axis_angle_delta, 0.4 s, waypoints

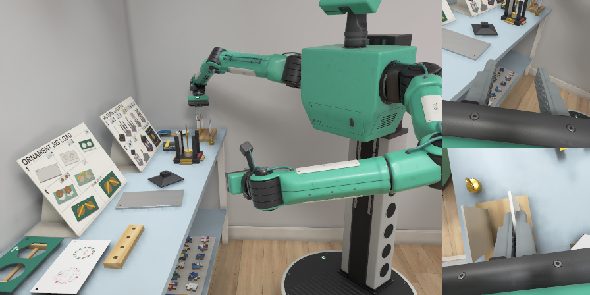R 177 -893 125, 32 36 -87, 75 -66 0, 2. L 608 60 231, -30 -93 -20, -95 31 1, 47. Base. Camera 1156 821 637, -52 -79 -33, -83 56 -5

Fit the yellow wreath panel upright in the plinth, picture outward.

right position: 4.9 5.4 11.8; rotation: 0.00 0.00 -1.00 26.2; gripper: 0.0
left position: 0.0 0.1 0.0; rotation: -0.98 0.06 0.20 0.1
base: 0.0 0.0 0.0
